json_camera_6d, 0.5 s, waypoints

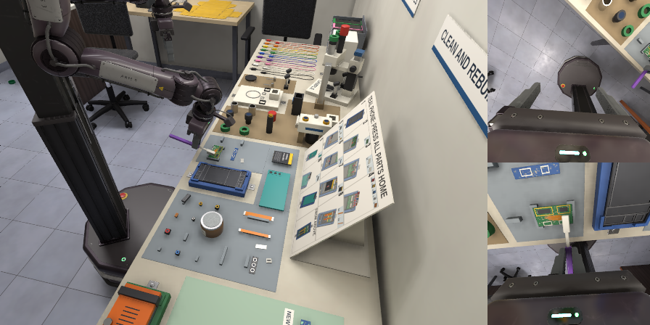R -159 -64 958, -28 66 70, -25 65 -72, 12. L -275 -408 1051, -2 74 68, 31 65 -70, 110. Base. Camera 652, 2 -74 -68
{"right": {"position": [-0.159, -0.064, 0.958], "rotation": [0.927, 0.375, 0.016, -0.252, 0.652, -0.716], "gripper": 0.012}, "left": {"position": [-0.275, -0.408, 1.051], "rotation": [0.952, -0.191, 0.239, 0.305, 0.649, -0.697], "gripper": 0.110}, "base": [0.000, 0.000, 0.000]}

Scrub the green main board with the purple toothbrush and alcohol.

{"right": {"position": [-0.154, -0.076, 0.973], "rotation": [0.927, 0.375, 0.024, -0.246, 0.655, -0.715], "gripper": 0.000}, "left": {"position": [-0.273, -0.409, 1.052], "rotation": [0.952, -0.190, 0.240, 0.305, 0.648, -0.697], "gripper": 0.110}, "base": [0.000, 0.000, 0.000]}
